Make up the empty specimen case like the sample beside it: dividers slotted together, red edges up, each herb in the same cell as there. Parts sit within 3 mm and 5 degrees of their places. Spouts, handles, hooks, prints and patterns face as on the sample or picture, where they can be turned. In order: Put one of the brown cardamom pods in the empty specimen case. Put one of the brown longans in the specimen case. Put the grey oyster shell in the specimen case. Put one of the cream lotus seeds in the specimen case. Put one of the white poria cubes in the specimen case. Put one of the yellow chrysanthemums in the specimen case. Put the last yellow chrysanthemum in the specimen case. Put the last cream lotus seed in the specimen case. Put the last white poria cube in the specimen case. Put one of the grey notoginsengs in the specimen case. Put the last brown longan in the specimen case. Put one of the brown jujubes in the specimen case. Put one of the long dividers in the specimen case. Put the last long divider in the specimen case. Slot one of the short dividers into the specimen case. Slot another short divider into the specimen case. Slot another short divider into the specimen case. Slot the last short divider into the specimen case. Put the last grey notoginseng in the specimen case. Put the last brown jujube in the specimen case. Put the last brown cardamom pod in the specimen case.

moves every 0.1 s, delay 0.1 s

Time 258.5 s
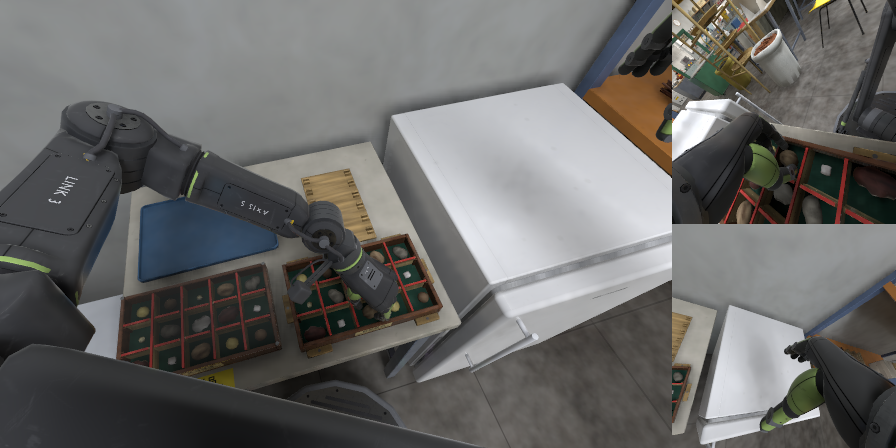C556 R585555330500600499520501598096t515488623i521606624m504606625r487607622l472604602e627543258 L516653303501600500413501550014t515474624i515433625m506456571r490460563l479460557e430568324 E512556

L500480499m500500502r500500502
L499486499m500500502
Ll500501501
hold
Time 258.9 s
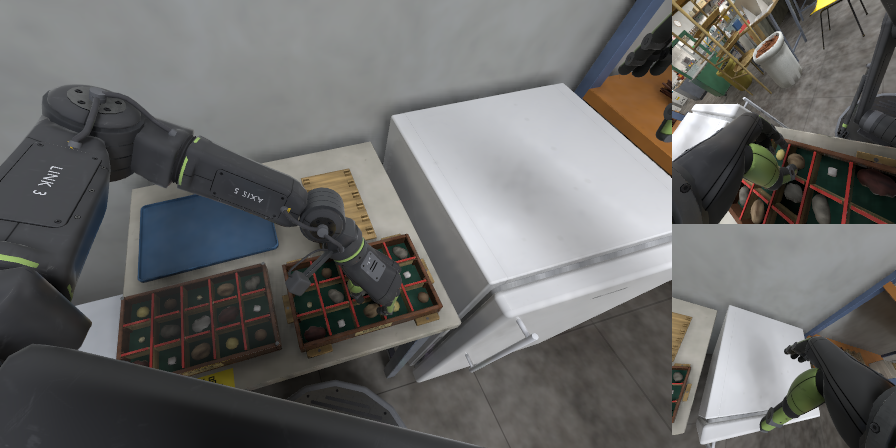C556 R585555330500600499520501598096t515488623i521606624m504606625r487607622l472604602e627543258 L516646304501600500413501550015t515474624i515432625m506457573r490460566l479460559e429564325 E512556

hold
hold
hold
L498499499
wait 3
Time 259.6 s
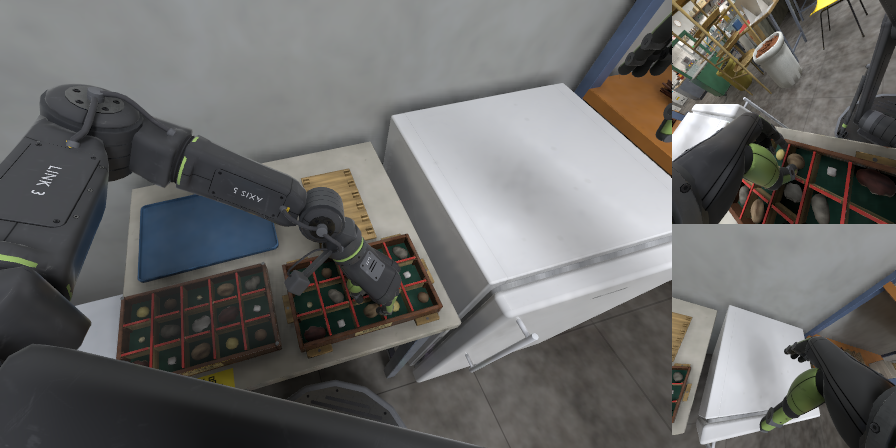C556 R585555330500600499520501598096t515488623i521606624m504606625r487607622l472604602e627543258 L516646303501600500413501550015t515474624i515432626m506457574r490460566l478461559e428564325 E512556

L498488500t500512500i500488500
L495476501t500516500i500484500
L484471507t500514500
L472472512
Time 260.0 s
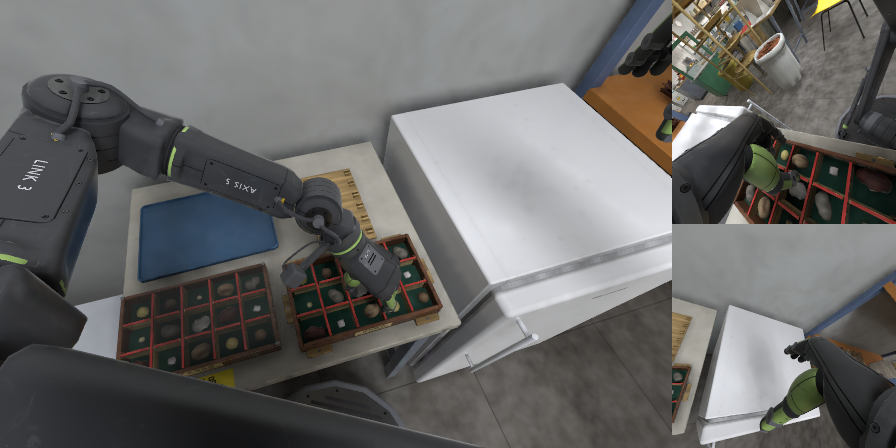C556 R585555330500600499520501598096t515488623i521606624m504606625r487607622l472604602e626543258 L514639304501600500413501550033t515486625i515419626m506457574r490460566l478461559e427561325 E512556

L463477516
L459484518
L458489519499500500500
L459492518
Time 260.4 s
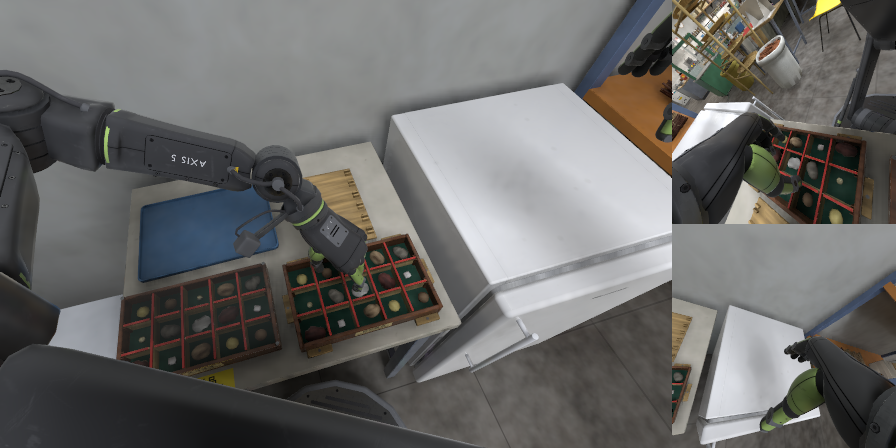C556 R585555330500600499520501598096t515488623i521606624m504606625r487607622l472604602e627543258 L499631312501600500413501550039t515491625i515416626m506457574r490460566l478461559e411556319 E512556

L466496515
L476498511
L487499505
hold
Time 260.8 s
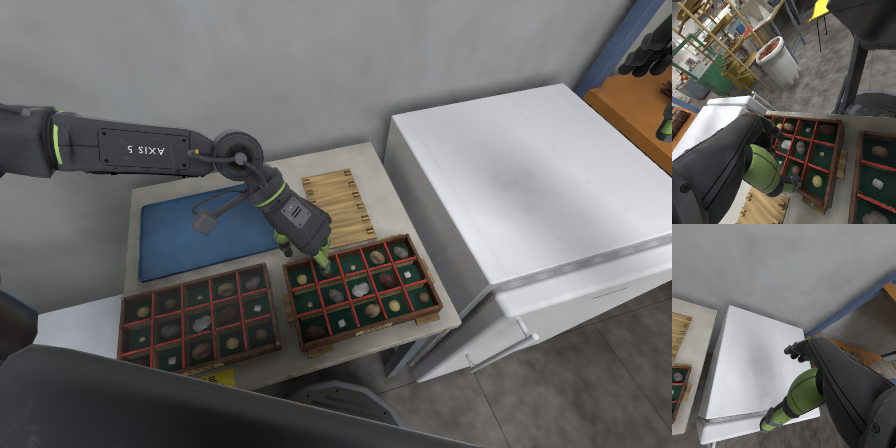C556 R585555330500600499520501598096t515488623i521606624m504606625r487607622l472604602e627543258 L486629318501600500413501550039t515491625i515416625m506457574r490460566l478461559e399555312 E512556

hold
hold
hold
hold
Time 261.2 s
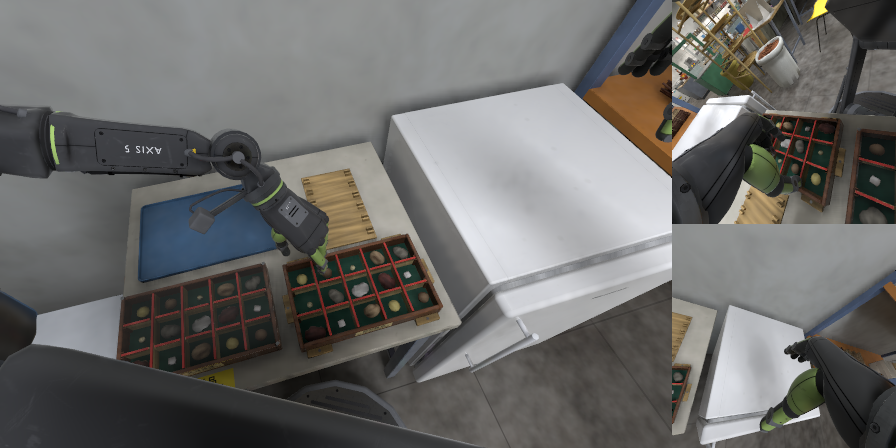C556 R585555330500600499520501598096t515488623i521606624m504606625r487607622l472604602e627543258 L486629318501600500413501550039t515491625i515416625m506457574r490460566l478461559e398555312 E512556

hold
hold
hold
hold
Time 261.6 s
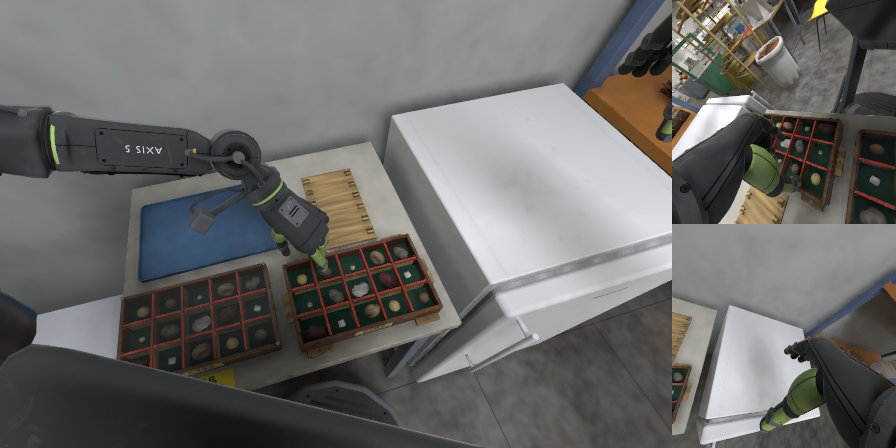C556 R585555330500600499520501598096t515488623i521606624m504606625r487607622l472604602e627543258 L486629318501600500413501550039t515491625i515416625m506457574r490460566l478461559e399555312 E512556

hold
hold
hold
hold
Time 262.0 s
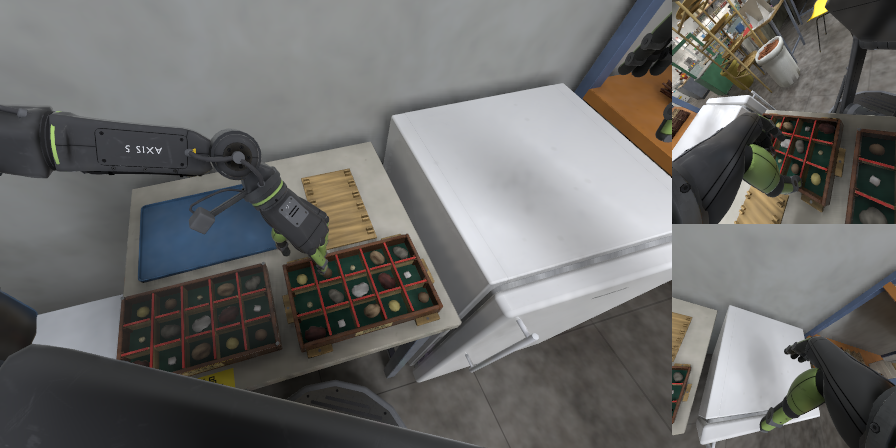C556 R585555330500600499520501598096t515488623i521606624m504606625r487607622l472604602e627543258 L486629318501600500413501550039t515491625i515416625m506457574r490460566l478461559e399555312 E512556

done
